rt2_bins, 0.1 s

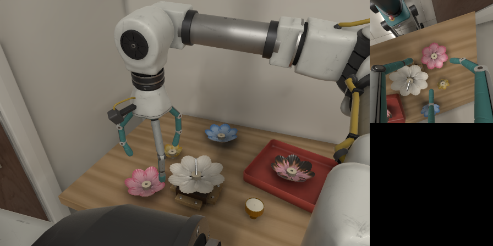R 449 77 107, 13 10 -99, 82 55 16, 115, tips 0 -64 200, 55 32 200, -55 32 200. Camera 20 -143 487, 81 27 -52, 29 -96 -4

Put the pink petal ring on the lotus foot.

0 126 133 123 124 133 131 87 128 128 128 128 128 128 128 128 128
